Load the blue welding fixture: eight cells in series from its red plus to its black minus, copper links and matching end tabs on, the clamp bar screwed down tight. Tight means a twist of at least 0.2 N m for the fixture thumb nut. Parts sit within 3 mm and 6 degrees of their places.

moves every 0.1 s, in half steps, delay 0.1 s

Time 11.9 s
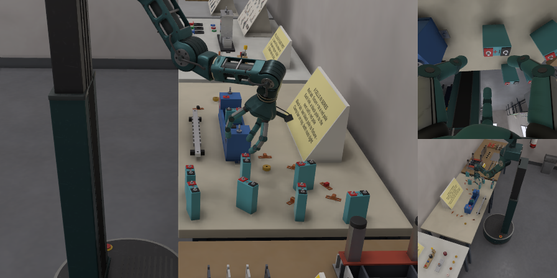C526 R536678611459591496458477412080t500452653i542524653m458524653e495614631

R493512480
R496504494502500500500
hold
hold
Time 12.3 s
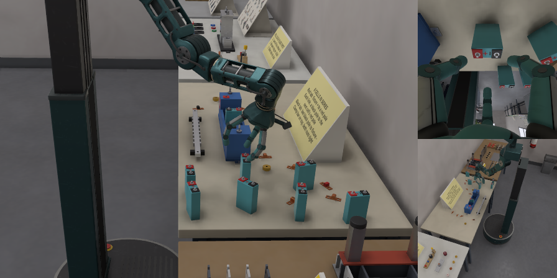C526 R535679609459591499458480411080t500452653i542524653m458524653e496612629

R500520500
R498538500
R498542500498500500500
R500534500t500503500i497499500m503498500
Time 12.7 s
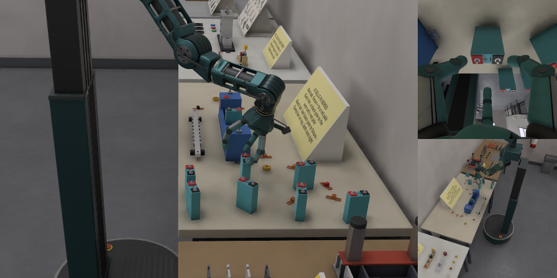C526 R534685609459591498458479412080t500452653i542524653m458524653e497611628

R500522502t500509500i493496500m507496500
Rt500512500i490494500m511494500
R500502500t500503499i496498499m504498499
Rt500512496i484491495m516491495
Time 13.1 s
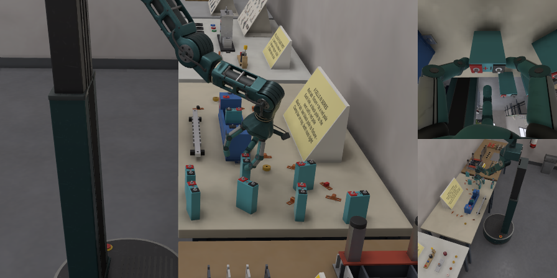C526 R535688609459591498458479412064t500459653i536521653m466519653e498611628

Rt500523492i471483488m526485488
Rt500530489i464479482m533481483
Ri465480483m523487488
Rt500531489i463479482m511494495
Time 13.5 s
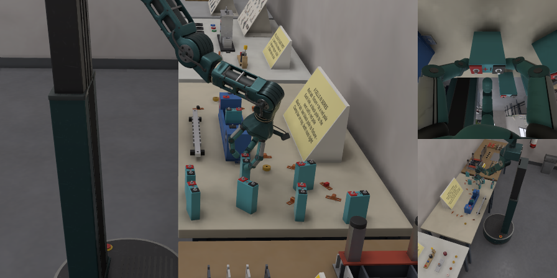C526 R534689609459591498458479412039t500461652i534520652m496502638e498611628

Rt500528491i467481485m498501504
Rt500524493i470483488m492505508
Rt500521494i474485490m489506507
Rt500518495i477487492m490506505
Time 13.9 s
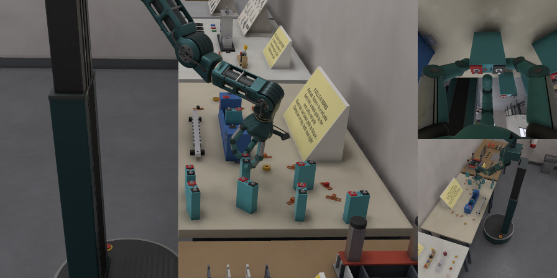C526 R534688609459591498458479412042t500461652i534520652m492505644e498611628

R502496500t500515497i481489495m491505504
R500482500500502500500t500514497i482489495m493504503
R502466502502500498500t500516496i480488494m497502501
R513460517508488496500m500500499
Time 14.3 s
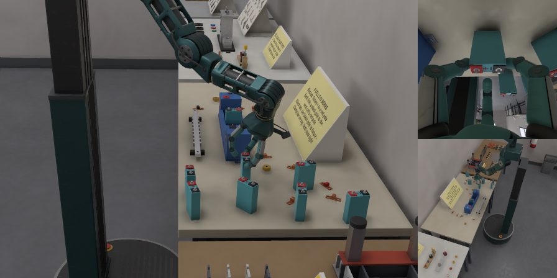C526 R535685609460592498458480412049t500461653i535520653m483510648e496612628

R530458536516474493500m501500500
R553464561525456485500
R568478584529442479500i479488493m501499500
R573492600529428471500
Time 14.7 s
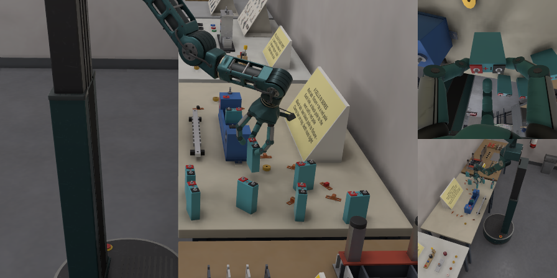C526 R545679621469595502485497401049t500461653i535520653m484509648e503608631

R571500608528420467500i480488494m500500499
R559510607522418465500i481489494m499500500
R549514603516416463500
R537516594512414465500
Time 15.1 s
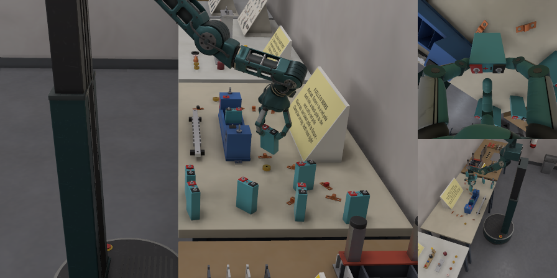C526 R558681643490599505544509411049t500461653i535520653m484509647e511604641

R532514588508412466500
R528512584508412466500
R522506579510412470500
R516500575509410474500
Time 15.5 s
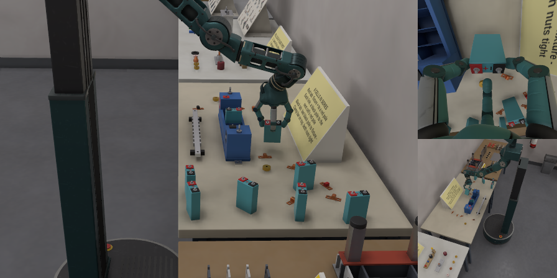C526 R565684661509599511589497455049t500461653i535520653m484509647e513604652

R512494573509408476500
R509488569509408478500
R507482566509408482500
R503478568509408482500
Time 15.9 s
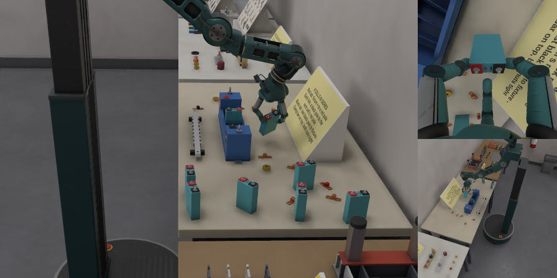C526 R567682676512596525596483520049t500461653i535520653m484509647e514603661

R499474568509408482500
R493470566509408482500
R489464566509408482500
R483460565507410480500
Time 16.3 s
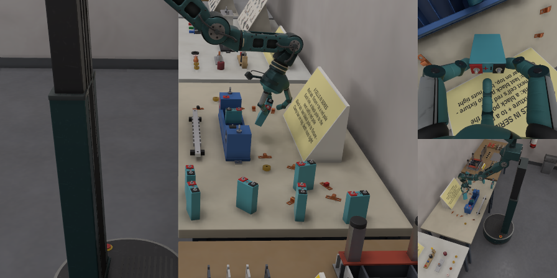C526 R566676690503593536560469574049t500461653i535520653m484509647e510606670

R477456563507410476500
R467456558509412472500
R459454556510412468500
R447452551508412466500
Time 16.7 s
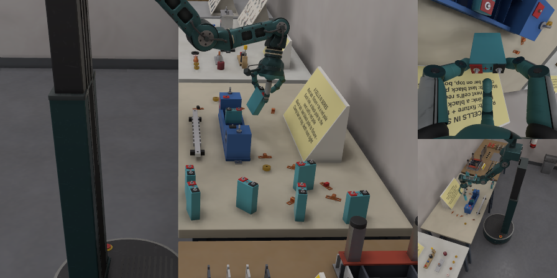C526 R559667703497591541497459591049t500461653i535520653m484509647e499614674

R438454547506414464500
R426458540504414462500
R418462536504416460500
R418470528504426464500
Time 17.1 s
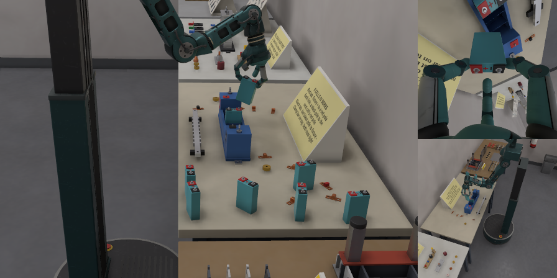C526 R544658712496591541435467568049t500461653i535520653m484509647e481624673

R427482520504440470500
R451502514503460480500
R474518507503478490500
R490516503502490496500
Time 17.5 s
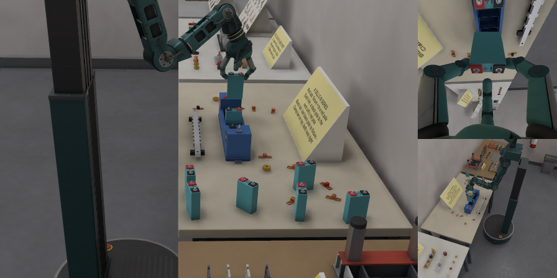C526 R533658715498591541412479543049t500461653i535520653m484509647e468629668

hold
hold
hold
R498518498
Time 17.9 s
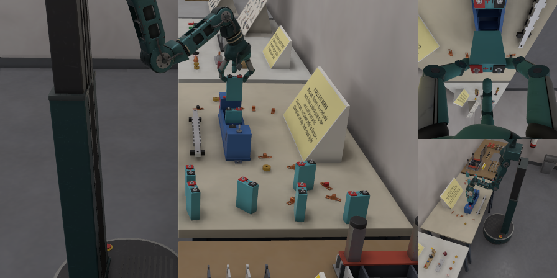C526 R533659716498591541411479541049t500461653i535520653m484509647e467629667

R496540496
R496556496
R498558498
R498554498
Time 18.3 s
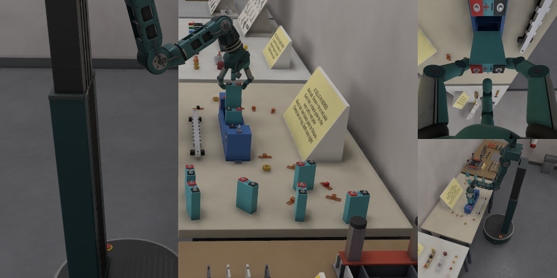C526 R532670715497591541411479541049t500461653i535520653m484509647e464630665

R498550498
R498552500
R498556500
R500544500
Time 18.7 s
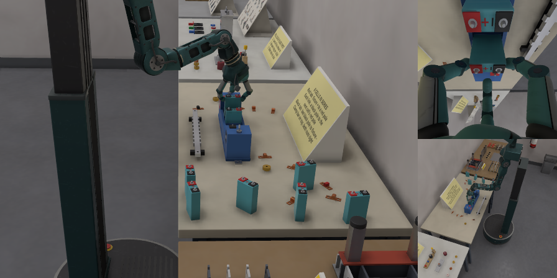C526 R532681715497591542411478541049t500461653i535520653m484509647e462630664

R500528498
R500512498
hold
hold
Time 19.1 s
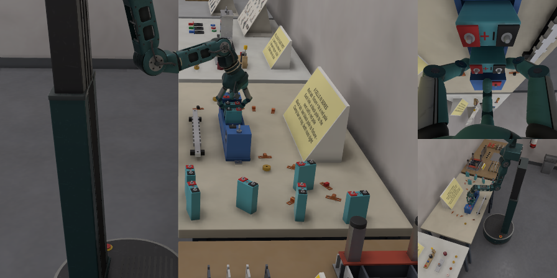C526 R532685715498591542411479541049t500461653i535520653m484509647e461630664

R500502500t500512497i485491496
Rt500504499i495497499
Rt500499500i501500500
Rt500499500i501501500m499501500
Rt500498500i501501500m498501500
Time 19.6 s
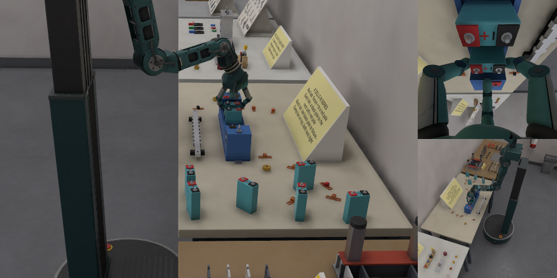C526 R532685715498591542411479541051t500459653i536521653m484510647e461630664

R500496498t500498500i502501500m497502500
R500480498t500494500i504503500m492505502
R500462498t500494500i506503500m484509504
R497450486500502500500t500497500i503502500m483510504
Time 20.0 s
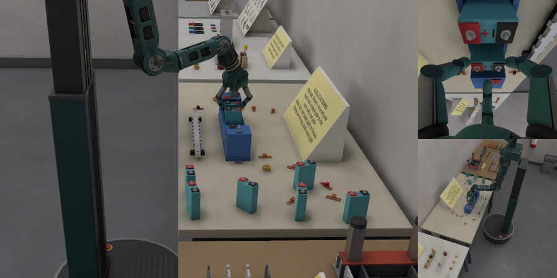C526 R532680715498591541411479542067t500453653i541524653m473516650e461630664

R494448468498506498500i501500500m487508503
R488456429496514498500t500498500i502501500m489506502
R481468395496522498500t500498500i501500500m493504501
R476476373496530498500
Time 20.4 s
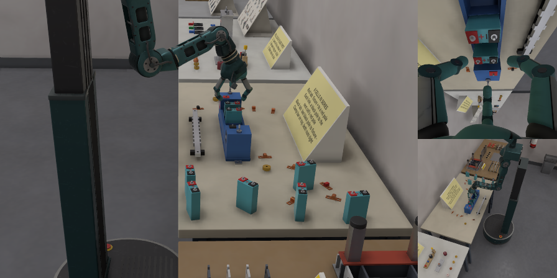C526 R530672701503592540416481550078t500452653i542524653m461523652e455631660

R475482367496534500500
R473488364496538502500
R473494364498542502500m499501500
R473498364498548504500
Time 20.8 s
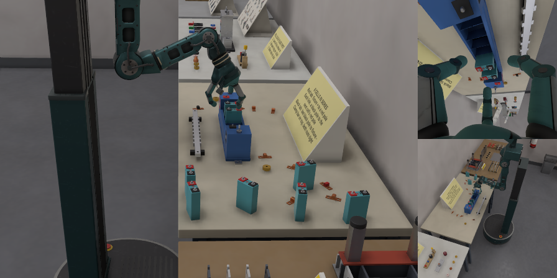C526 R525669673513592536432482571080t500452653i542524653m459524652e442631656

R473498366498550504500
R473500368498550502500
R473504368498550502500
R471506370498552500500
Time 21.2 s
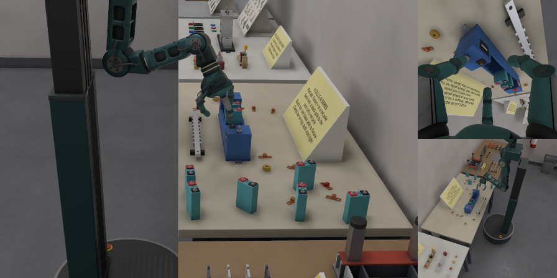C526 R519669645524593530462481590080t500451653i542524653m458524652e438630661

R468508374498552496500
R464512374498550494500
R461514372496548492500
R457518372497550490500
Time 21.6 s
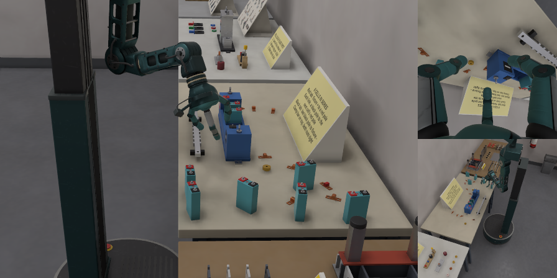C526 R512671619537591519495481598080t500451653i542524653m458524652e440630665

R452522373497550488500
R454528385501548490500
R457530404505542490500
R465528432508532492500
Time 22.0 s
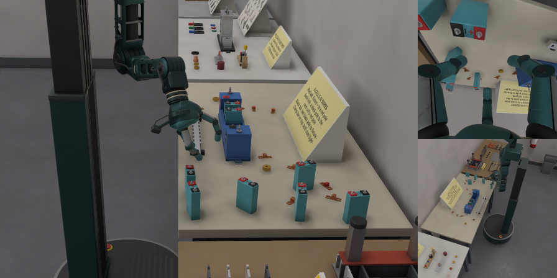C526 R503676595548587507526479594080t500451653i542524653m458524652e446631664

R478520457506522494500
R489512479504512496500
hold
hold
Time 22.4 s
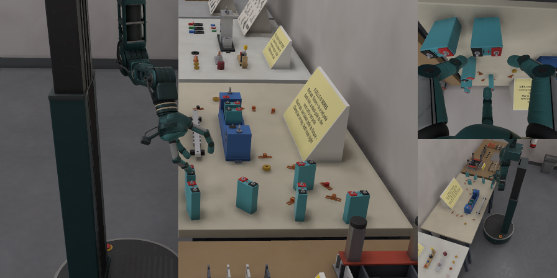C526 R500679589552585505535474590080t500451653i542524653m458524652e448631662

hold
R502510500498498502500
R504522498498494502500
R504532500
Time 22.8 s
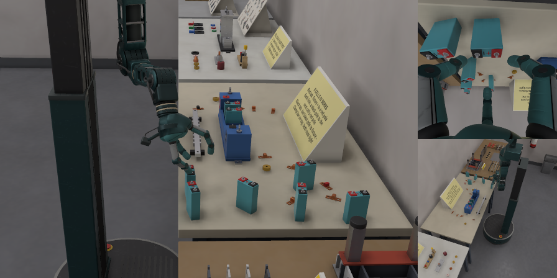C526 R500681589551586505533475591080t500451653i542524653m458524652e448631662

R502534500
R500530500
R498524500t500503500i498499500m502499500
R498514500t500509500i493496500m507496500
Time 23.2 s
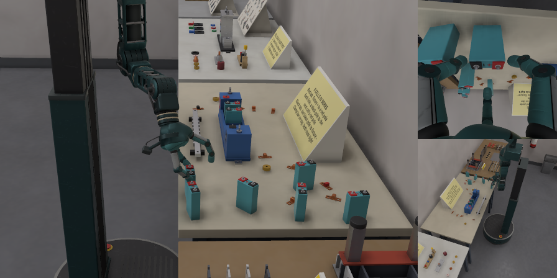C526 R500687589551586506533475591080t500452653i542524653m458524652e448631661

R500508500t500512500i490494500m510494500
Rt500511500i490494500m510494500
Rt500506498i492495498m508495498
Rt500516495i478487492m519489493
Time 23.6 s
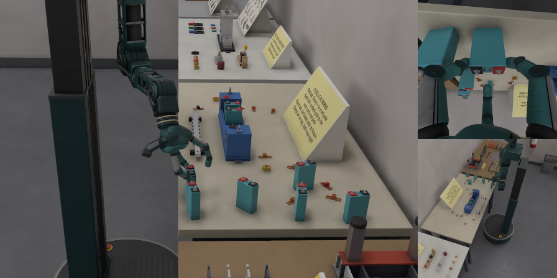C526 R500688589551586505533475591061t500460653i536521653m469518652e448631661

Rt500527489i466480483m529483485
R500498500500498500500t500528489i465480483m526485486
R500498500t500532488i463479482m517490490
Rt500528491i466481485m502499501
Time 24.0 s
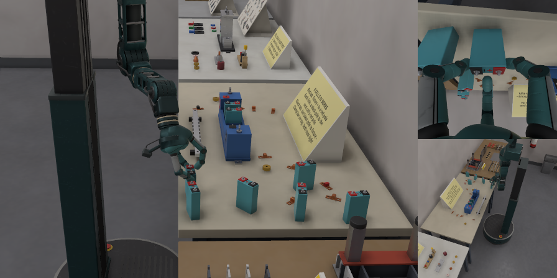C526 R500688589551586506532475591038t500462652i535520652m497502638e448631661

Rt500524493i470483488m494504507
Rt500521494i474485490m489506508
Rt500517496i478487493m489507507
Rt500514497i482490495m490506505
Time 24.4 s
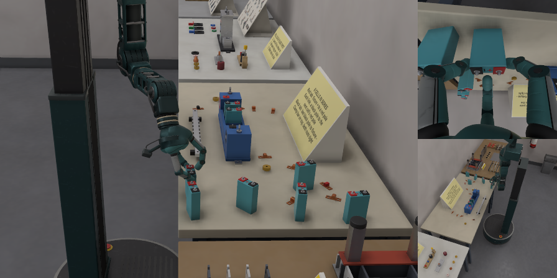C526 R500688589551586506532475591045t500461652i535520652m489507646e448631661

Rt500513497i484491496m491505504
Rt500512497
R498498500i485491496m496502501
Rt500513497i484491496m499501500
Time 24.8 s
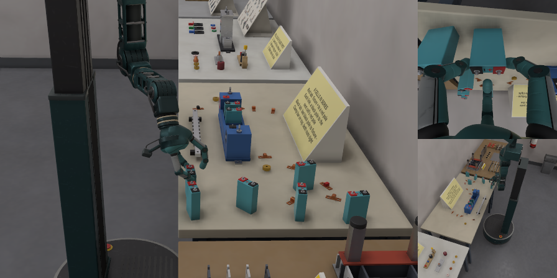C526 R500688589551586506532475591052t500461653i535520653m480512649e448631661

Rt500515497i482490495m502499499
Rt500516496i480489494m504498498
hold
R500488500t500515496i481489494m501499499
R500470500t500513496i482490495m498501501
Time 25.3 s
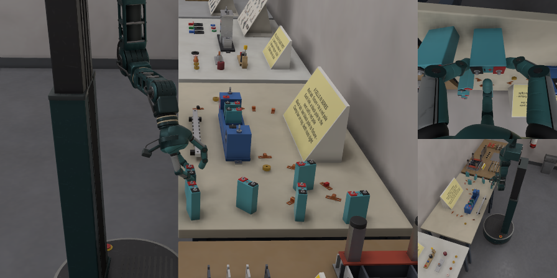C526 R500687589551586506532475591049t500462653i535520653m483510648e448631661

R505454514500496502500i483491495m497502501
R514444543502488508500t500512497i484491496
R524440577503478512500
R533440606503468512500t500515496i481490494m502499499
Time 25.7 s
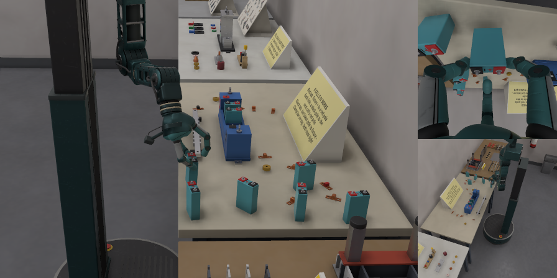C526 R503677597546588510526476593052t500461653i536521653m480511649e446631663

R538446622503460512500i480489494
R537450628501456510500i480489494
R535454628502454508500i480489494
R534458626502452506500
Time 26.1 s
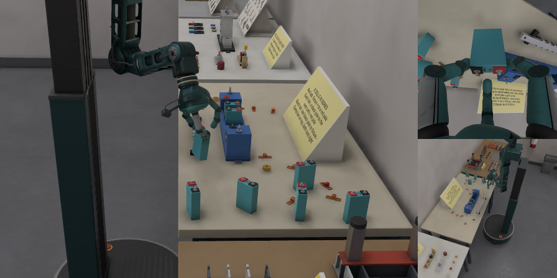C526 R510666624533592522499477597050t500461653i535520653m482510648e440631665

R534462624500452504500
R532466622500450500500t500514496i481490494
R530468624500450496500
R528470626500448494500i481490494m499500500
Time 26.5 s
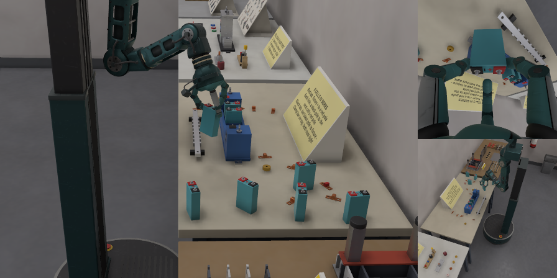C526 R516659649523592531466478592050t500461653i535520653m482510648e438631660

R529474630502448492500
R533478636505448490500
R535482638506450492500
R535486642508452492500t500515496i480490494m501500500
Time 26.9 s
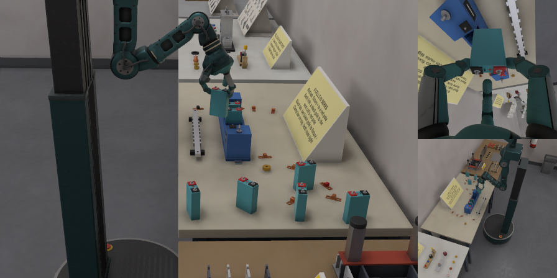C526 R523654681514591540431480570050t500461653i535520653m482511648e446631656

R535490642510456495500i480490494
R535492642510462497500i480490494
R533498638510468499500i480490494
R531506630512472503500i480490494
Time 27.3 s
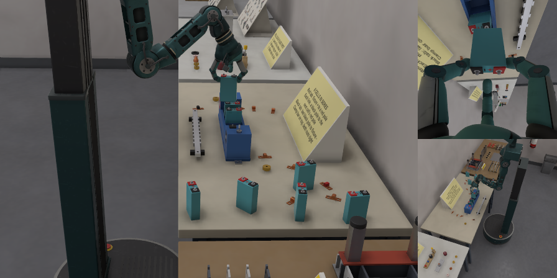C526 R529654707506588547417478551050t500462653i535520653m482510648e460631662

R525516603510478505500t500514496i481491494
R515526563508488502500i481491494m499500500
R507526528i481491494
R502514508502498500500i481491494
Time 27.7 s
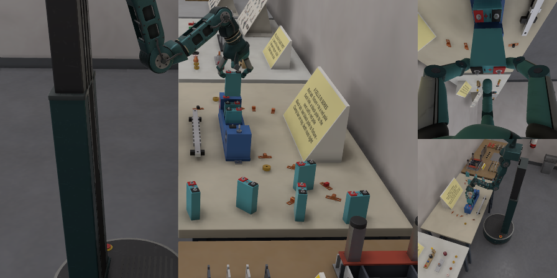C526 R532658722498586551413474541050t500461653i535520653m482510648e466629667

Ri480491494
Rt500515496i480490494m501500500
Ri480490494
Ri480490494
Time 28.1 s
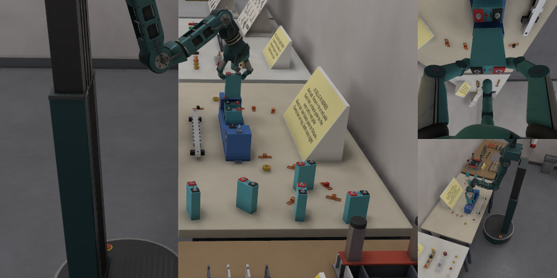C526 R532659722498586552412474540050t500462653i535520653m482510648e466629667

R500498500i480491494
R500498500i480491494
Rt500514496i480491494
Ri481491494m499500500
Ri481491494
Ri481492495m499501501
Ri480491494
R498500498502500500500t500515496i480491494m501500500
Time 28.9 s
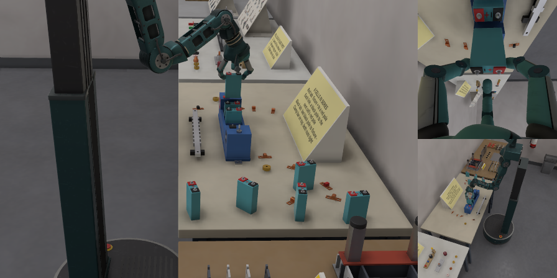C526 R532659723498586552412474540050t500461653i535520653m482511648e466629667

R496504496504500500500i480491494
R496518496504500500500t500514496i480491494
R498532500i480492494m499500500
R498550500i481492494
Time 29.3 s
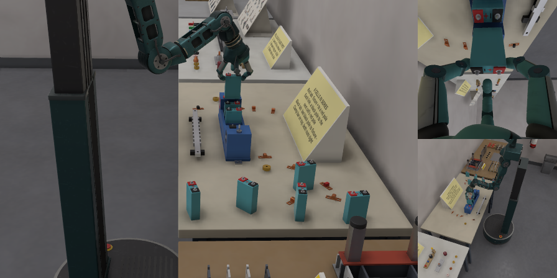C526 R532662722498584554412473540050t500461653i535520653m482510648e464630666

R500562500i481492495
R500560498i481492494
R500550498i480492494m501500500
R498550498i480491494
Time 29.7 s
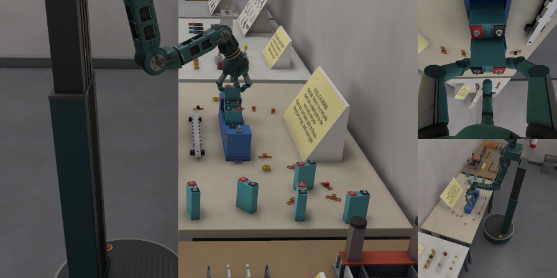C526 R532675722497584554412472539050t500461653i535520653m482511648e462630664

R500552500t500515496i479491494
R500544500i479491494
R500528500t500514496i480492494
R500512498i480492494
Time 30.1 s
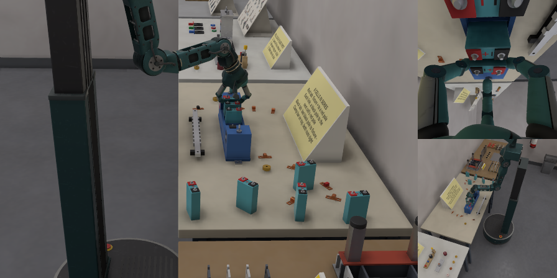C526 R532684722498584554412472539050t500462653i535520653m482510648e461630664

Ri481492494m499500500
Ri481492495
Rt500513497i481493495
R500500500t500510497i485494496
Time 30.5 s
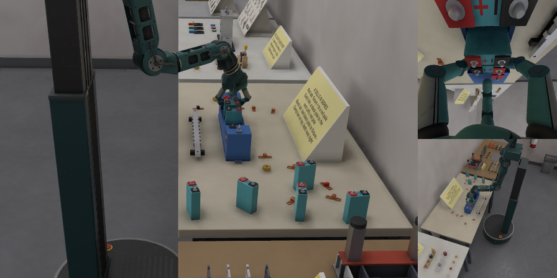C526 R532685722498584554412473540051t500461653i536521653m482511648e461630664

R500502500t500503499i495498499
Rt500499500i501500500
R500502500t500499500m499501500
Rt500498500i501501500m498501500
Rt500498500i502501500m497502500
R500496500t500494500i505503500m492504502
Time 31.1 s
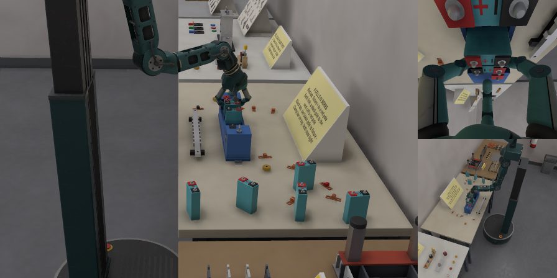C526 R532685722498584554412473540055t500459653i538522653m480512648e461630664

R500480500t500494500i506503500m485509503
R500462500t500497500i503502500m485509504
R500444500i499500500m488507503
R500426500t500501500i497498500
